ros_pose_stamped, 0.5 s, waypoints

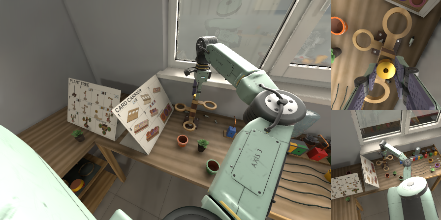R 796 189 229, 0 0 -100, 86 51 0, 30. Base. Camera 228 45 573, 65 41 -64, 53 -85 0
pose: {position: {x: 0.7964, y: 0.1894, z: 0.2290}, orientation: {x: 0.496, y: 0.869, z: -0.002, w: 0.000}}
gripper: {position: 0.0303}
base: {forward: 0.0000, left: 0.0000, turn_left: 0.000}

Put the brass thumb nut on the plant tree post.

pose: {position: {x: 0.7964, y: 0.1894, z: 0.2210}, orientation: {x: 0.495, y: 0.869, z: -0.002, w: 0.000}}
gripper: {position: 0.0203}
base: {forward: 0.0000, left: 0.0001, turn_left: 0.000}
